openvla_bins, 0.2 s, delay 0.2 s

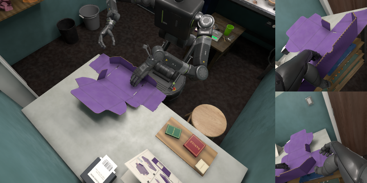R -193 -312 1165, 33 94 1, -90 32 -29, 48, tips 15 15 125, 21 77 126, 4 79 126, -13 80 121, -28 80 109. L 8 -81 1126, -7 53 84, 84 -43 33, 91, tips 15 4 124, 21 -101 125, 3 -102 125, -13 -102 122, -28 -101 104. Base. Camera 1804, 2 -50 -86

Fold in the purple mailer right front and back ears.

131 135 136 122 136 134 92 128 130 128 128 127 128 128 126 128 128 126 128 128 127 128 128 128 128 128 128 128 202 128 128 128 128 128 128 128 128 128 128 128 128 128 128 128 128 128 128
